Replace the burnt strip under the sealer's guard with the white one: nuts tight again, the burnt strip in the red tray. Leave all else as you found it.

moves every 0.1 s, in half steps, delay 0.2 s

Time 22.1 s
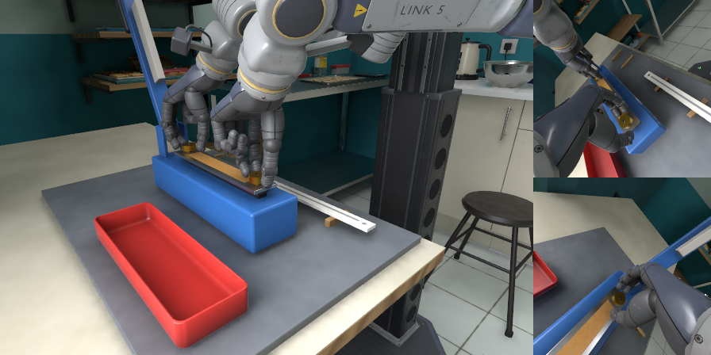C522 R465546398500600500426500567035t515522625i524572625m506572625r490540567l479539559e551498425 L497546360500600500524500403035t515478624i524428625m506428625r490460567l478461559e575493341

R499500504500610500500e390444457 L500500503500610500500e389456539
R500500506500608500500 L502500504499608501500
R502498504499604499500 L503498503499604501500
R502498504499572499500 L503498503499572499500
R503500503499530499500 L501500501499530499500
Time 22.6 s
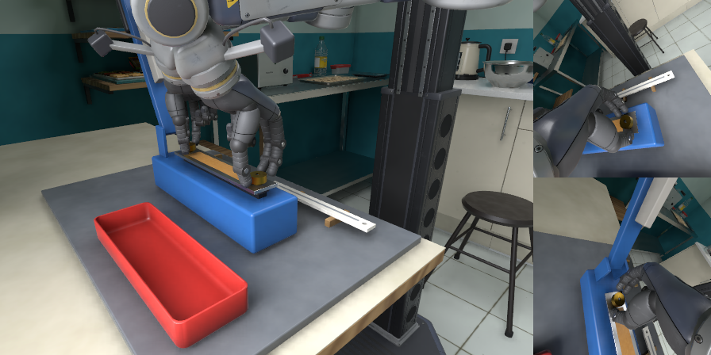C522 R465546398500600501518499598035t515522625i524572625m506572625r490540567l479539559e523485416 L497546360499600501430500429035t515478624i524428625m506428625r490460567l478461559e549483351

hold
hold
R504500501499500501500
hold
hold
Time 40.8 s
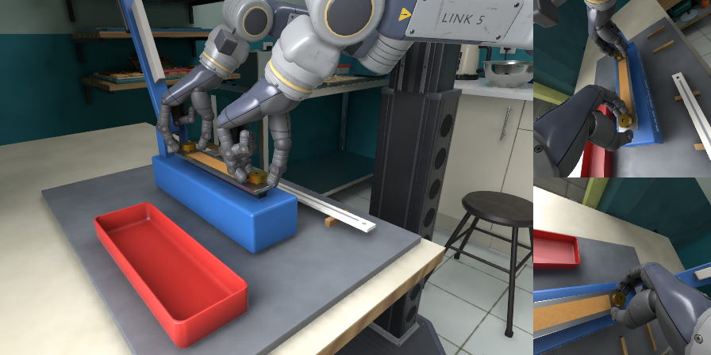C522 R465547398501600501401501517030t515524624i524569626m506569625r490540564l478540558e559505433 L497547360501600500572499430030t514476624i524431625m506431626r490459560l478460555e590501342

R497498506501612501500 L500498506500610500500r500500502l500500502
R497498503501610501500r500500501l501499501e410446440 L499498504499610501500r500500502
R499498504499610501500 L499498504500610500500
R500498506499612501500 L500498503500610500500r500500501l501500501e391452540
R500498506500606500500 L502498504499606501500
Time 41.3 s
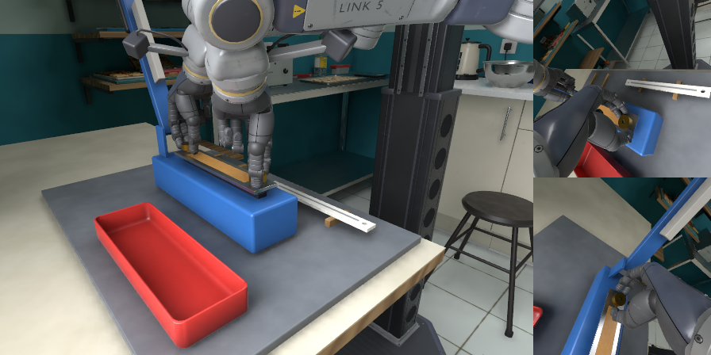C522 R465547398500600500464500593030t515524624i524569626m507569625r490540566l479539560e539492419 L497547360500600501477501403030t514476624i524431625m506431626r490460565l478460558e562489345

R502498504499596499500 L502498504497596500500l501501501
R502498504499564499500e431466495 L503498503499564499500
R503498503499526499500 L503498503500526500500
hold
L506500500
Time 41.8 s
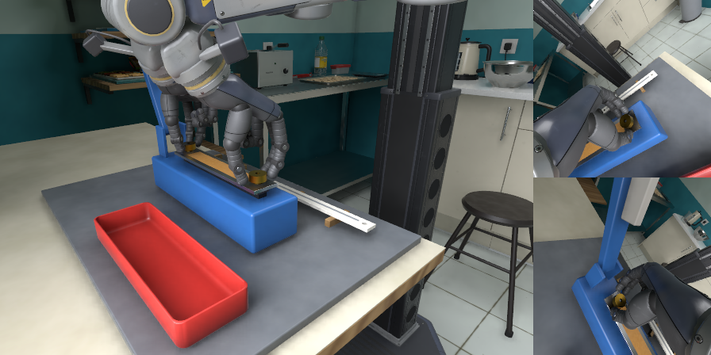C522 R464546399500600501532499595030t515524624i524569626m507569625r490540566l479539560e519482415 L496546361500600501420500440030t514476624i524431625m506431626r490460566l479461560e547483353

hold
hold
Rt500504500i500495500m500495500 Lt501495500i500504500m500506500
hold
Rt500504500i500494500m500494500 Lt500495500i500505500m500506500
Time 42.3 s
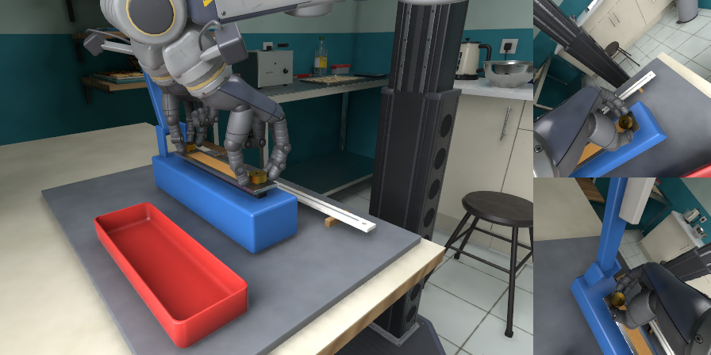C522 R465547398500600500532499595028t515525624i524568626m507568625r490540566l479539560e519483415 L497547360500600501420500439028t515475624i524432625m506432626r490460566l479461560e547483353

Rt500503500i500494500m500494500 Lt500496500i500505500m500506500
Rt499503501i500494500m500499500 Lt500501500i500502500m500506500
Rt500503499i500498499m499498498 Lt501495498i500502499m500502498
Rt500510497i499496498m499495497r500501498l500500498 Lt501488496i499504498m500504497r500500498l500500498
Rt501512496i499495497m500494497r500500497l501500497 Lt501484496i499506498m499505497r500500497l501500497
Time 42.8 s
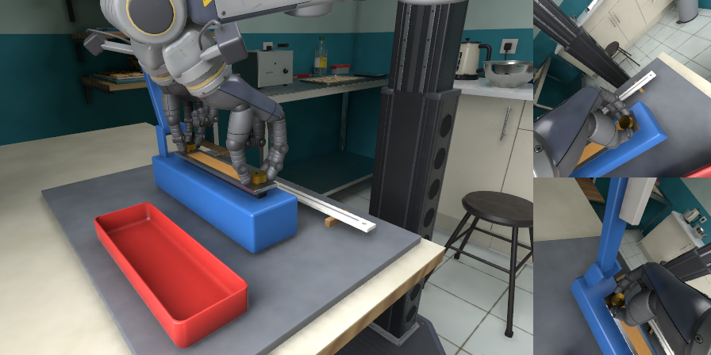C522 R465546399500600500532500595020t515528625i524562626m506563626r490540566l479539560e519483415 L497547360500600501420500439020t515472624i524436625m507438626r490460566l479461560e547483353

R500500503500488500500t501512497i499493498m500494498r500500497 L501498501500486500500t501488497i499505499r500500497
R502500504500446500500r500500497l501500497 L503498503500446500500r500500497l501499497e526508481
R503500503499408501500m500493498r500500497 L503498503500408500500i499506498r500500497
R503498503499392501500t501514496r500500497l500500497 L503498503500392500500t502488497i499507498r500500497l500500498
R501498501500388500500t501515496i498492498m500493498r500500497e602554535 L503498503500390500500t502486496m500507497r500500497l500500498e598542460
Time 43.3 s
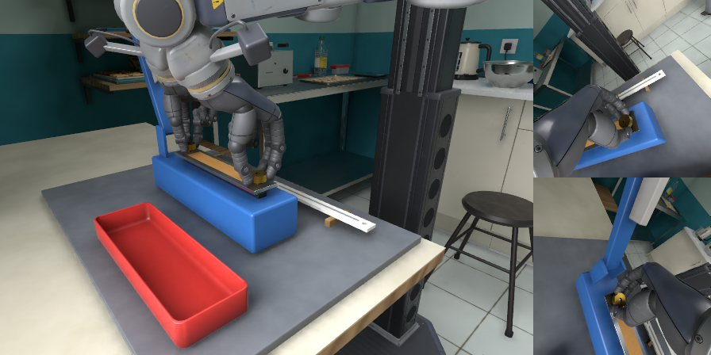C522 R465547399500600500496500600017t516529624i524561625m506562625r490540561l479539556e530487416 L497547360500600500448500414018t514470624i524436625m506438625r490460562l479460555e554485349

R501500501501388499500t500516495i498492497m500492497l500500498 L503498503500390500500t503484495i499507498l500500498
R500500503500390500500i498491497r500501498l500501498e585550553 L503498503500390500500r500499497l500499498e611546481
R502500504500390500500 L502498504500388500500l500499498
R503500503500390500500r499501498l500501499 L502498504500390500500i499508498e601540504
R502500504500394500500e529548554 L502498504500394500500
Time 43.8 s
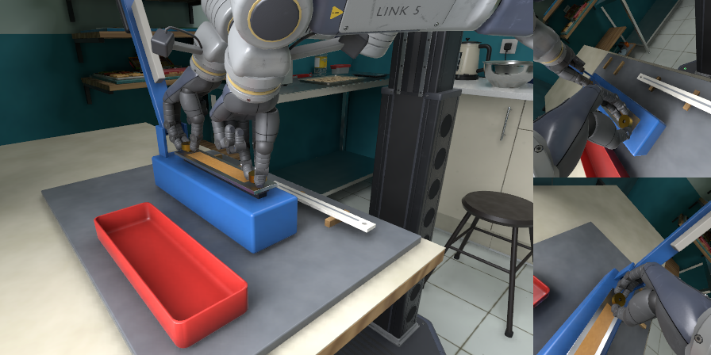C522 R465547398501600500411501546017t516530624i524561625m506562625r491541558l479540552e555501429 L497547360501600500548500412017t514469624i524437625m506438625r490460557l479460552e582498342

R502500504500398500500e504556551 L502500504500398500500t504485496r500498499l500499499e567548528
R502500504500402500500r500502499l500501499 L502500504499402501500
R500500503499404499500 L502498504499404501500e527550539
R500500503499402499500 L500498506500402500500
R500500503499400499500 L500498506500400500500
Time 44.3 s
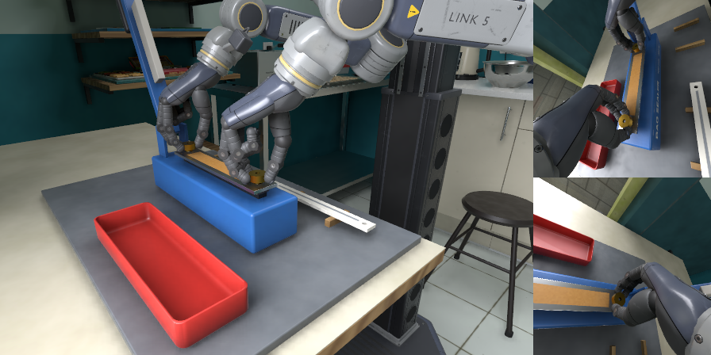C522 R465547398500600502411501455017t516530624i524561625m506562625r490542556l478541551e557513440 L497547360500600501599500488017t514469624i524437625m506438625r490458556l478458551e599509348

R500500503499396499500 L499498504499398499500
R500500503500392497500e406510483 L499498504499394499500
R502500504497416497500 L499498504497414500500
R500498506497458497500 L499498504497458500500
Lt505484495r499499499
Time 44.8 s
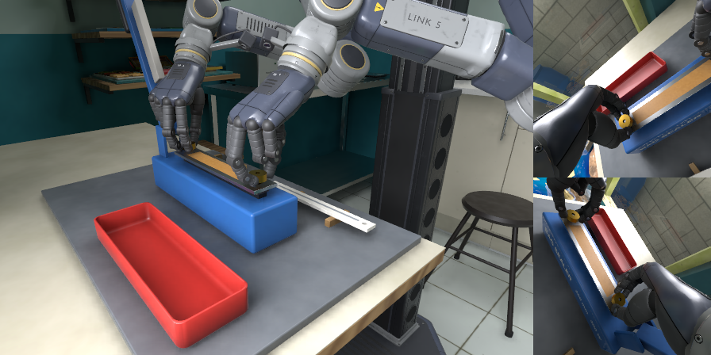C522 R465547398499600501481501402017t517530624i524561625m506562625r490543556l478541551e537519440 L497547360499600502570499571017t514470624i524437625m506439625r490458556l478458551e589520360

hold
R500500503 L500498503499500499500
hold
hold
R500500503500508500500t499508498i499495499m500496499 L499498504497508500500t502492498i499504499m500503499
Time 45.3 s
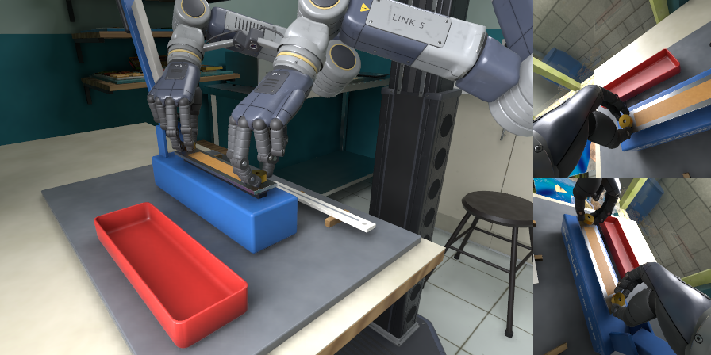C522 R465546398499600501486501401017t516530624i524561625m506562625r490543556l478541551e535519440 L497547360499600501567499574017t515470624i524437625m506439625r490457556l478458551e588520360

R502500504500522500500t500499500i500499500m500499500 L499498504499522501500t501500500i500500501m500501500
R502500504500558500500t500499500i500502500m500501500e548500510 L499498504500558500500t500501500i500498500m500498500e539484476
R500500503501592499500t501498500i500503500m500503500 L499500504500592500500t500502500i500497500m500497500
R500500503500602500500t501497500i500504500m500504500e581480507 L503498503500604500500t500503500i500496500m500496500
R500498503499602501500t500495500i499506500m500505500r500499502l500499501 L503498503500602500500t500504500i500496500m500495500r500501502l500501501
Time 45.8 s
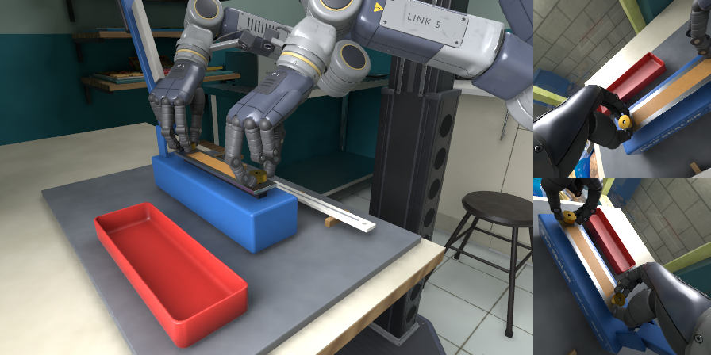C522 R465547399501600501447501415021t516528624i525564626m506564625r490543556l478541551e545519442 L497547360500600501591500541022t515472624i524435626m506436625r490457556l478458551e595517355

R501498501500600500500i499504500r500497503l501497503 L501500501500598500500t500503500m500495500r501503503l501502505
R501500501501596501500t499499500r500498506l501499505 L500500500501596501500m500497500r500502506l500501504
R501500501501596501500r500499504l501500504 L500498500501598501500r500501504l501502504
R500500500500598500500l500499503 L499498501501600501500l501501504
R500498500500602500500r500500502l500500502 L499498504500602503500r500500502l501501504
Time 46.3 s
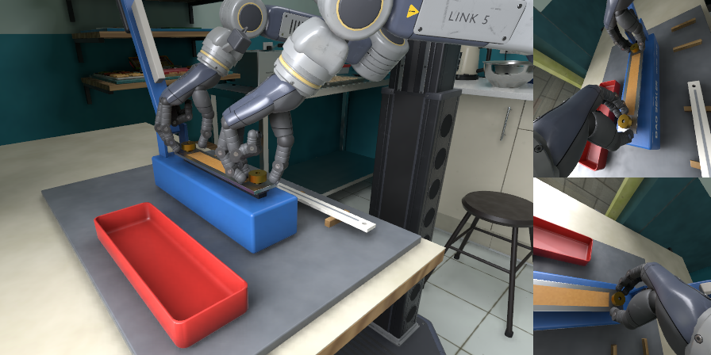C522 R465547399501600501400501491030t516524624i524569626m506569625r490540561l479539556e559509437 L497547360501600501587500452030t515476624i524431626m506431625r490460561l478460555e595504344

R499498501501606501500r500500502l500500502 L499498507499606501500r500500502
R497498506501610501500r500500502 L500498506500610500500r500500502e392450495
R497498506500612500500r500500502l501500502 L499498504500612500500r500500502
R499496504500612500500r500500502e403440442 L499498504499610501500r500500502
R499496504500610500500r500500502l500500501 L500498506499610501500r500500502
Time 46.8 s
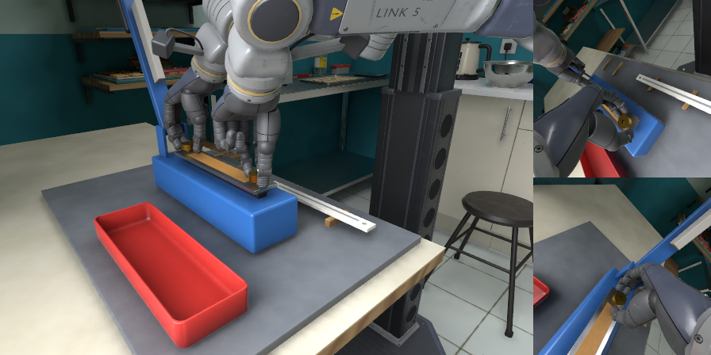C522 R465547398501600500439500579030t516524624i524569626m506569625r490540564l479539558e546497423 L497547360500600500506500400030t515476624i524431626m506431625r490460564l479461559e570493343

R500498506499608501500 L503498503500606500500e402454543
R502498504499598501500m500501500 L503496503500598500500
R502498504500576500500 L501498501497576500500
R502500504499540499500 L503500503499540499500
hold
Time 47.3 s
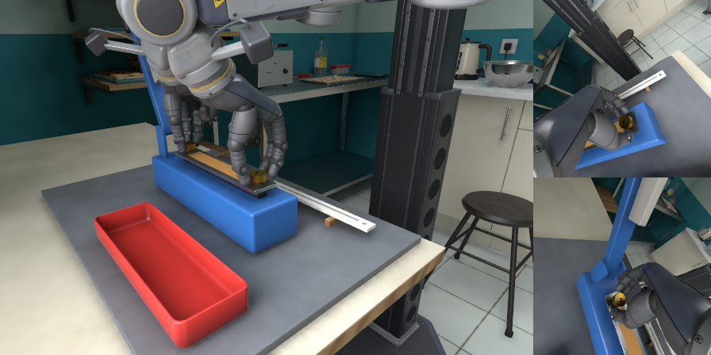C522 R464546399500600501526499597030t516524624i524569626m507569625r490540566l478539559e521485416 L497546360500600501424500435030t515476624i524431626m506431625r490460566l479461559e548483352

hold
hold
R501498501500500500500
Rt499502500i500496500m500497500 Lt500497500i500504500m501503500
Rt499504500i500494500m500495500 Lt500495500i500506500m501505500
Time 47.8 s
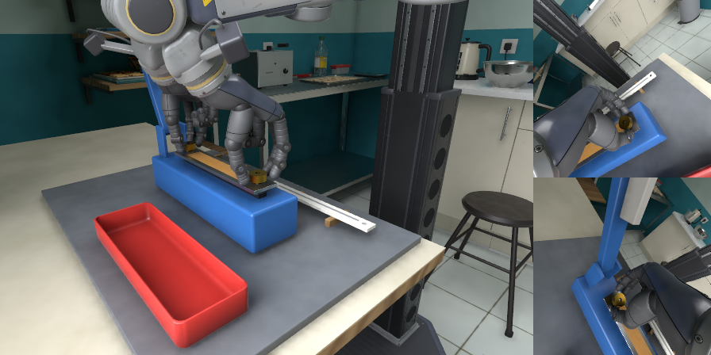C522 R465546398500600500531500595030t516524624i524569626m507570625r490540566l478539559e519484416 L497546360500600501421501438030t515476624i524431626m506431625r490460566l479461559e547483353

Ri500494500m500495500 Lt500495500i500506500m500505500
Rt500504501i500493500m500495500 Lt500495500i500507500m500505500
Rt500504501i500493500m500499500 Lt500501500i500502500m500505500
Rt500502500i500498499 Lm500505500
Rt501506498i499496498m500496498r500500499 Lt500495499i499505499m500501499
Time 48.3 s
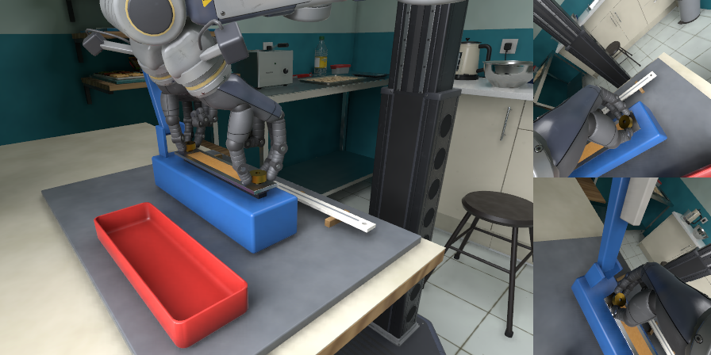C522 R464546399500600500531500595020t515528625i524561626m507565626r490540566l478539559e519484416 L497546360501600500421501438020t515472625i525437626m506437626r490460566l479461559e547483353

Rt501512496i498494497m499493497r500500497l501501498 Lt501488497i499508498m500503498r500500498l500499499
R501500501500498500500i499493497 L500498503499498501500t501485496i498510497m500505497r500500497l501500497
R503500503500464500500t501511497i499493498r500500497l501501497e533506500 L500498503499464501500r500500497l501500497
R503500503500420500500t501511497m500493498r500500497 L501498501500420500500r500500497l501499497
R504498501500396500500t501512496r500500497l500500498 L503498500500398500500t502485496i498511497m499506498r500500497l501500497e574528460
R504498501500390500500t500514496i498492498m500493498r500500497l500500498 L501498501500392500500t503484495i498511496m499507497r500500497l500500498
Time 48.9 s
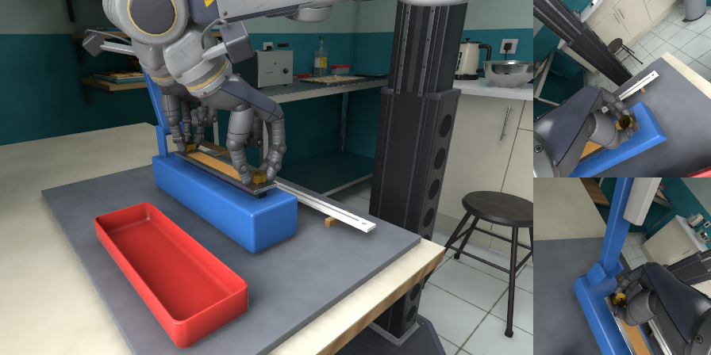C522 R464547399500600500512500599017t516530624i524560625m506563625r490540563l479540557e528487416 L497547360500600500435500424018t514470624i524438626m507438625r490460563l479461556e552485350

R503500503500390500500t499516495i498491497m500492497r500500497l500500498e599554544 L501498501500390500500t504482495i498512496r500500497l500500498
R502500504500390500500t498515495i498490497l500501498 L501498501499388501500r500499497l500499498
R503500503500388500500r500501498l500501498e578550557 L501498501499388501500e610546488
R503500503500388500500m500493497r500501498l500501498 L501498501500390500500l500499499
R503500506500394500500 L501498501500394500500t505483495r499499499l500499499
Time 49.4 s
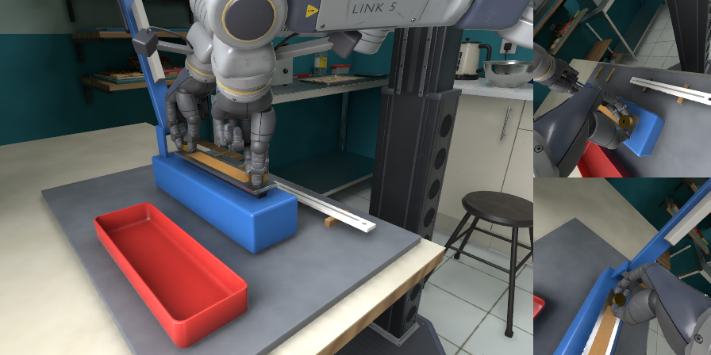C522 R465547398501600500421501562017t517530624i524561626m506563625r490540559l479541553e553501428 L497546360501600500531500405017t513470624i525438626m506438625r490459558l479460553e580497342

R503500506500400500500 L502500504499400499500e569546526
R502500504500404500500t497515496r499501499l500501499 L502500504499404499500
R500500506499404501500 L502500504499404499500r500499499l500499499
R500498506497404500500 L502500504499404499500e515546536
R500498506499402499500t499515495r500502499 L502498504499402499500
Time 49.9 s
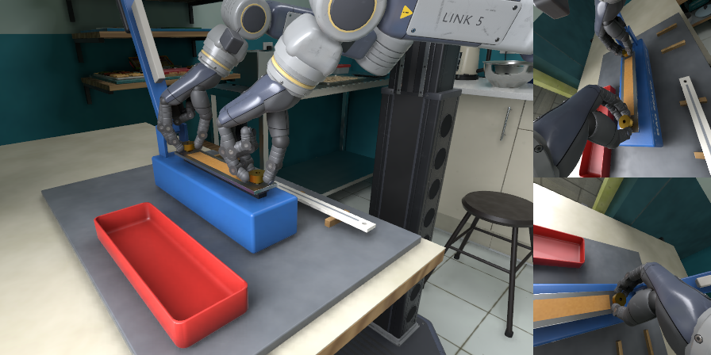C522 R465546398500600501404501471017t516530624i524560626m506563625r490541556l478542551e558511439 L497546360501600501596499471017t514470624i525438626m506439625r490458557l478459552e597508348

R499500504499398499500 L502498504499400499500
R499498504499396499500e410518487 L502500504499396499500
R497498506499400499500 L502498504499400499500
R497498506497436500500 L500498506499436499500
hold
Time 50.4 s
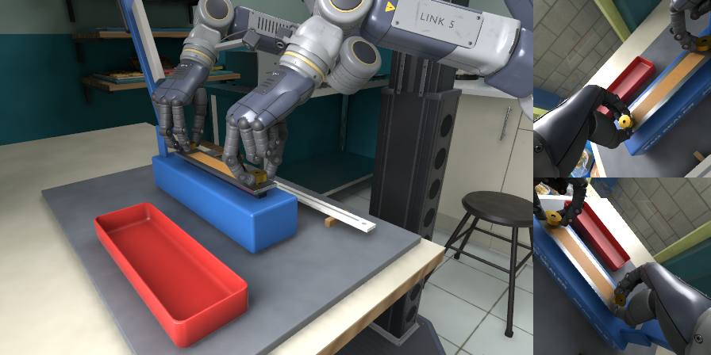C522 R465546398500600502467501405017t515530624i524560626m506563625r490543556l478542551e539518439 L497546360500600502580499560017t514470624i525438626m506439625r490458556l478458551e590520359

L502498504
L502498504497500497500
Lt505487497i498510497m500504499r500499499
Rt498516495i499492497
hold
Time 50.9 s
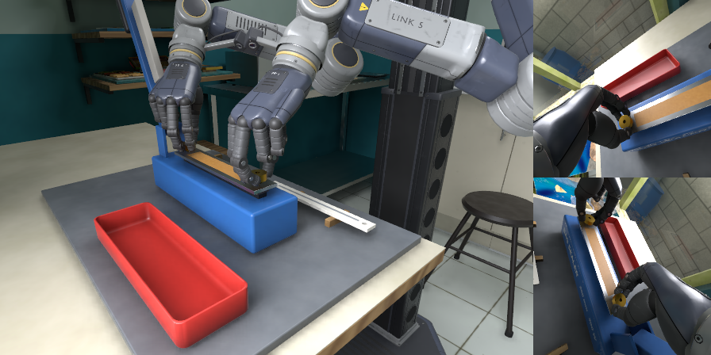C522 R465546398499600501486500401017t516530624i524560626m506563625r490543556l478542551e537518439 L497546360500600501567499575017t514470624i525438626m506439625r490458556l478458551e587520360

hold
R499498504500508497500t499508498i499496499m500496499 L500498503500508500500t502493498i499505498m500502499
R499498504500522497500t501500500i499500500m500499500 L499498504500522500500t499500500i500501500m500501500e517494488
R499498504500558500500t500498500i500502500m500501500e550496506 L500500506500558500500t500501500i500498500m500498500
R499500504500592500500t500498500i500503500m500503500 L502500504500592500500t500502500i500497500m500497500
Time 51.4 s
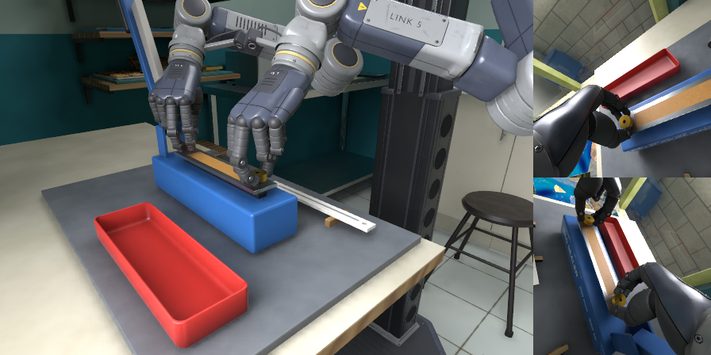C522 R465546398500600501482501402017t515529624i525560626m506563625r490543556l478542551e538518439 L497546360500600501570499571018t515471625i525438626m506438625r490457556l478458551e589520359

R500500503500604500500t500497500i500503500m500504500e584478507 L503498503501602501500t500503500i500496500m500496500
R500498503501602501500t500496500i499508500m500505500r500499502l500499501 L501498501501602501500t500506500i500492500m500494500r500501502l500501501
R500498503501598501500t500497500m500503500r500496504l501498505 L500500503500600500500t500503500i499495500m500495500r500504503l501503503
R500500503500596500500i499504500r500499505l500499503 L499500501500596500500t501501500i499497499m500497500r500502506l500501504
R500502500500596500500r500499503l501498505 L499498501501596501500i499500499r500501504l500501503
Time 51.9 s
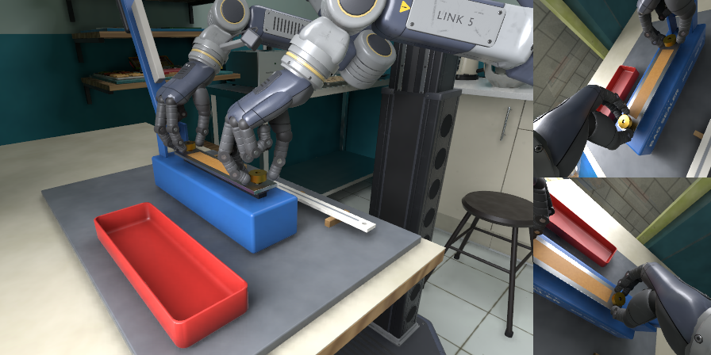C522 R465546399500600501414501448029t516525624i524568626m506569626r490542557l478542552e558511439 L497546360501600500600499495030t514476625i525431626m506432625r490458557l478459551e598509348

R500500500500596500500r500501504l500500503 L499498501501596501500r500500503l501501506
R500498500501598501500r500500504l500500502 L499498504501598501500i500501500r500500502
R500498503501604501500l500500502 L500498506501604501500r500500502
R499498504500610500500r500500502e436452440 L500498506500610500500r500500502e397450493
R497498506500612500500 L499498504500612500500r500500502
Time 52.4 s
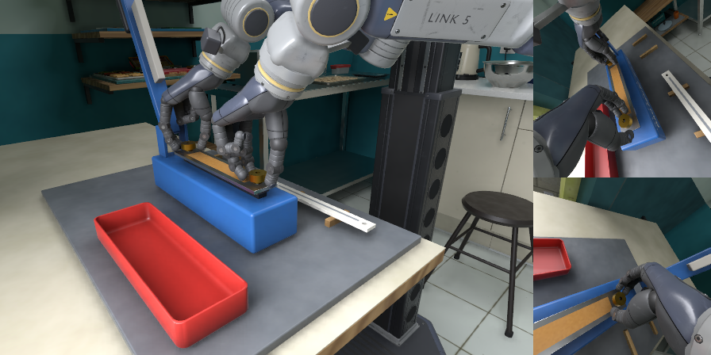C522 R465547398501600500407500536031t515524624i523570626m506569626r490541564l478540557e556501429 L497547360501600500557500418031t515476625i524431625m506430625r490460563l479461559e582499343

R496498504500612500500r500499501 L499496504501610501500r500500502
R499498504500610500500r500499501l501499501e390444454 L500498503501610501500r500500502e392450533
R500498506500610500500 L502498504499610501500
R502496504500606500500 L502498504499606501500
R500498506500590500500e404462494 L503498503497590500500
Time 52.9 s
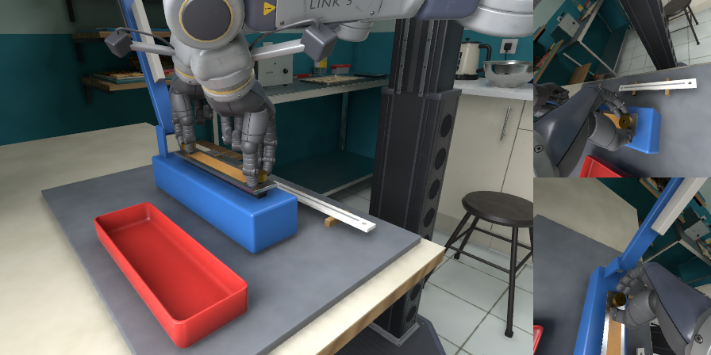C522 R465547398500600500484500599031t515524624i523570626m506569626r490540566l479539559e530487416 L497546360500600501457501410031t515476625i524431625m506430625r490460566l479461559e554486349

R502498504499552499500 L503498503499550499500
hold
hold
R504500501
hold
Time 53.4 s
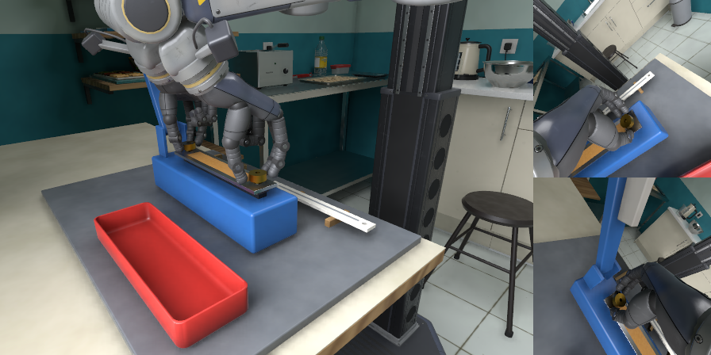C522 R464546399500600500537499593031t515524624i523570626m506569626r490540566l479539560e518482415 L497546361500600501418501443031t515476625i524431625m506430625r490460566l479461559e546483354

Rt500505500i500493500m500494500 Lt500494500i500505500m500505500
L500500503
Rt500505500i500493500m500494500 Lt500494500i500505500m500505500
Rt500504500i500493499m500499499 Lt500495500i500506500m500505500
Rt500499500i500495499 Lt500500499i500501500m500505500
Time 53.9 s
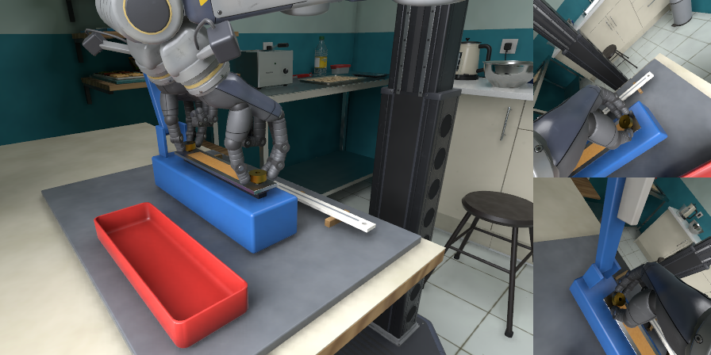C522 R465546398501600500536500593022t515528624i524564626m506565626r490540566l479539560e518482415 L497546360501600500418501443022t515472625i524435626m506434625r490460566l479461559e546483354

Rt500505499m500496499 Lt500500499m500506499
Rt500511497i499494498m500493498r500500497l500500498 Lt500492498i499505499m500502499
Ri499495498l501500497 Lt501486497i499508498m500503498r500500498l500499498
R501498501500492500500t501511497i499494498r500500497 L501498501499494501500t501486497r500500497l501500497
R501498501499470501500t501511497m499494498r500500497l501501497 L501498501499470501500t501486497i498508498m500505498r500500497l501500497
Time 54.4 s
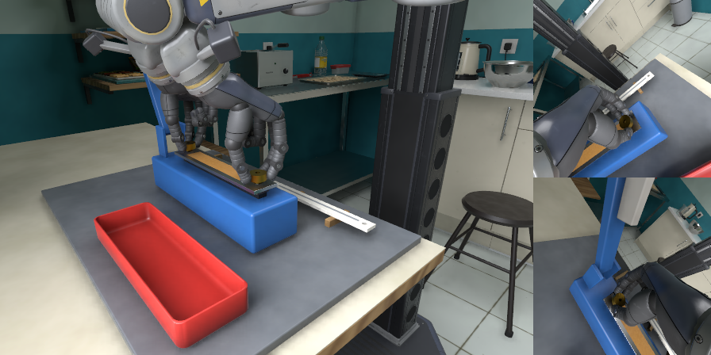C522 R465546399500600500536500593018t515529624i524561626m507563625r490540564l479539558e518482415 L497546360501600500418501443018t515470624i524437626m506438626r490460566l479461559e546483354

R501498501499444501500r500500497 L503498503500444500500m500506497r500500497l501500497e526508481
R503500503500416500500t500512496i498493497m500493497r500500497l500500498 L504498501500416500500t502487496i498509497r500500497
R503500503500398500500t500514496i498492498m500492497r500500497l500500498e600542520 L503500503500398500500t503486496r500500497l500500498
R503498503500390500500t500516495i498492497m500492497l500500498 L503500503500390500500r500500497l500500498
R503498503500388500500r500501498l500501498 L503498503500390500500t504483495l500500498e605544470
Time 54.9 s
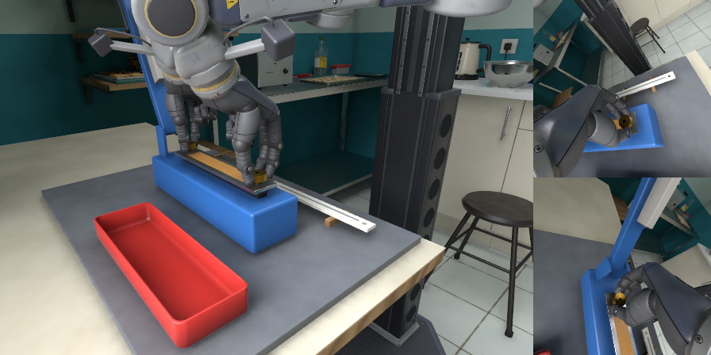C522 R465546398501600500477501597017t516530624i524561625m506563625r490540559l479539554e535489417 L497546360501600500465500406017t513470625i524437626m507438625r490460561l479461555e558488347

R503500503500388500500i499491497 L503498503500390500500t505482494i498509497m499507497r500499498l500499498
R503500503499390501500t499515495r500501499l500501499e575544554 L503500503500390500500t505481494i498510497m499508497r500499498e607546494
R503500503499390501500 L503500503500390500500l500499499
R502500504500392500500r499501499l500501499e530554559 L502500504499392499500r499499499l500499499
R502500504500396500500 L502500504499396499500e565550531
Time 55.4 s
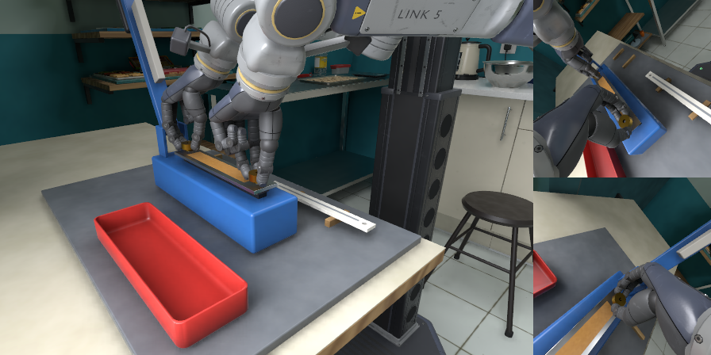C522 R465546398501600500404501529017t517530624i524561625m506563625r491541557l479541552e558502431 L497546360501600500563500422017t514469624i524437626m506438625r491459557l479460552e587501342

R502500504497400500500e491546536 L502500504497402500500
R502498504497402500500t498514496r500502499 L502500504497402500500r500499499l500499499e527550539
R500498503499400499500 L502500504499400499500
R500500503499396499500 L500500503499396499500
R502500504499392499500 L500500503499394499500
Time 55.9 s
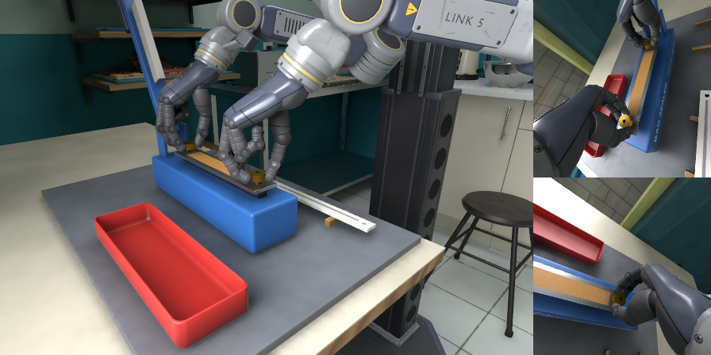C522 R465546398501600501421501439017t516530624i524561625m506563625r490543556l478541551e554515440 L497546360501600502600499507017t514469624i524437626m506438625r490458556l478458551e598514352

R502498504499404499500 L500498503497406500500
R499498504499424499500e432498482 L500498503496424499500e447512521
R499498504497454497500 L500498503497454497500
L500498503497482497500
R500498503499498499500t499516495i498493498
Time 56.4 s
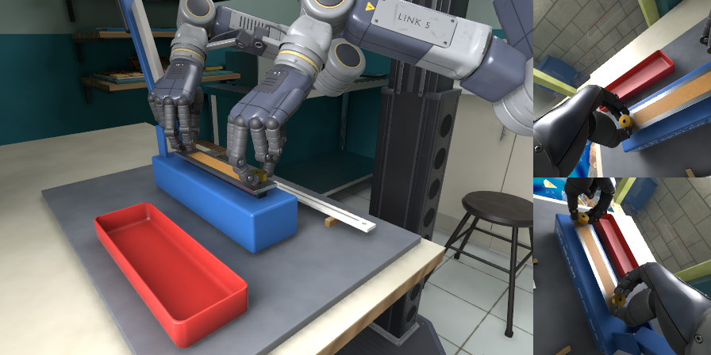C522 R465546398500600501485501401017t516530624i524561625m506563625r490543556l478541551e536518439 L497546360500600502568499573017t514469625i524437626m506439625r490458556l478458551e588520360

Rt499515495
Rt499511497i499495499m500495498 Lt504485495i499510497m500505498r500499500
Lt504486496i499509497
R500498503500502500500t499507498i499496499m500496499 L500500503500502500500t503491498i499506499m500503499
R500500503500508500500t500502500i500499500m500499500 L500498503500508500500t500497500i499501500m500501500r500501500
R500500503500526500500t500499500i500501500m500501500 L500498503500526500500t500501500i499499500m500499500
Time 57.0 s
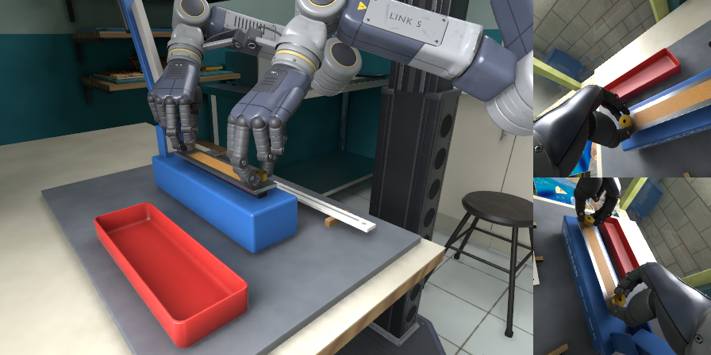C522 R465546398500600501486501401018t516529624i524561626m506563625r490543556l478541551e536518439 L497546360501600501567499574017t515470625i524437626m506439625r490457556l478458551e587520360

R500500503500560500500t500498500i500502500m500502500e553500511 L500500503500562500500t500502500i500498500m500498500
R502500504500590500500t500497500i499504500m500503500 L500500503500590500500t500502500i500496500m500496500
R502498504500602500500t500496500i499506500m500505500r500499501l500500501e581480507 L503500503500602500500t500504500i500495500m500494500r500500501l500500501e545460455
R500498503501604501500t500498500i500506499r500498503l500500503 L504498501501604501500t500504499m500494499r500500503l500502503
R501500501501602501500r500497504l500499503 L501498499501600501500t500502499i500498499m500497500r500501503l501503504
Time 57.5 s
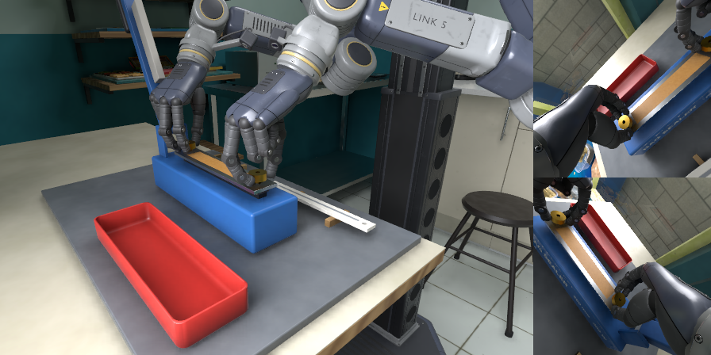C522 R465546399501600500438501421024t515526624i523565626m506566626r490543556l478541551e551517441 L497546360502600501595498531024t515473625i524433626m506435625r490458556l478458551e596515354

R503500500501598501500i500501500r500499506l501498505 L497500500501598501500r500501507l500501504
R500500500500598500500r500499504l500499503 L497500503501600501500r500501505l500500503
R499498501500600500500l500500503 L499498504501600501500r500500504l500500502
R500498503501602501500r500500502l500500502 L499496504501602501500r500500502l500500502
R500498503501604501500r500500502 L500498506501604501500r500500502
